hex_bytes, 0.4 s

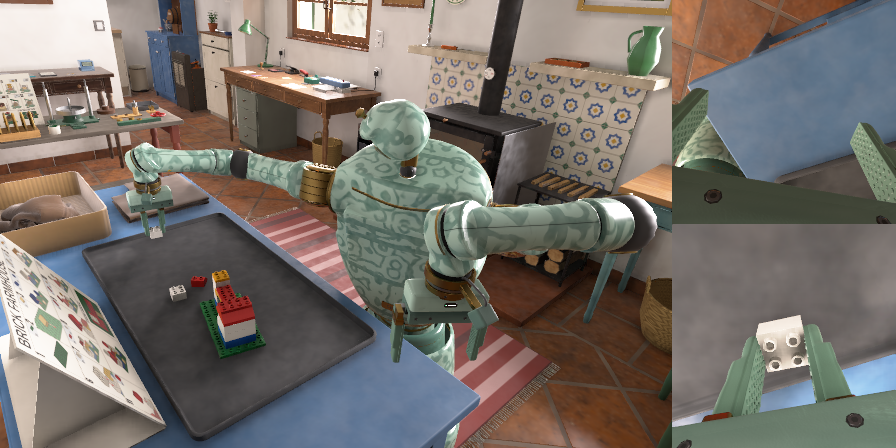R -493 618 1120, -1 100 0, -85 -1 -52, 30. L 171 481 516, -1 100 -1, -100 -1 -9, 110. Base. Camera 664, 2 46 89, 100 -4 0

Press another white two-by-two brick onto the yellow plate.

C9D73264C7F081284BFFF800800800800800800000800800800
